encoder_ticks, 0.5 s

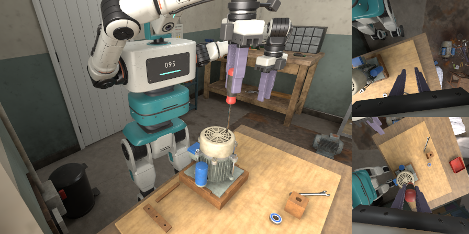R joints 129 1 -102 55 -51 104 -11, 472 -1 403, 0 0 -100, 91 -41 0, 29. L joints 120 61 -100 110 110 -101 50, 400 289 270, 0 0 -100, 0 100 0, 30. Torso joints 390. Base. Camera 808 -420 597, -73 49 -49, 57 82 -2
3519,2061,889,2677,1463,3230,1923,29,3416,2739,914,3302,3296,902,2616,30,390,0,0,2048

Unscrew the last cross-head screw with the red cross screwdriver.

3582,2126,760,2743,1549,3176,2576,0,3416,2739,914,3302,3296,901,2616,30,390,0,0,2048
